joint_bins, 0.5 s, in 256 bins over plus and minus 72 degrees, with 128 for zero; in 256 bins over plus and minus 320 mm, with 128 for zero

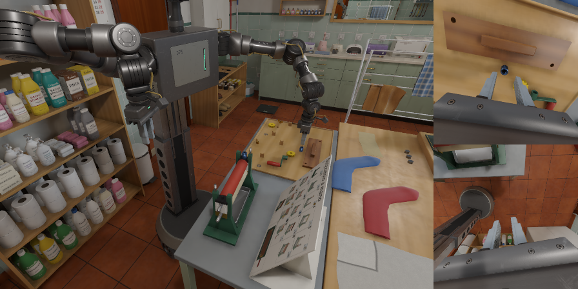R joints 143 62 -128 139 -80 23 -47, 349 -391 1230, 0 0 -100, 48 -88 0, 24. L joints 86 40 -126 77 -51 4 -33, 546 405 920, 1 0 -100, 30 -95 1, 38. Torso joints 903. Base. Camera 948 -690 1614, -58 60 -55, 73 69 -3

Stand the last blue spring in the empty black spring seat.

128 128 128 128 128 128 128 55 118 123 128 117 134 129 125 87 128 128 128 128
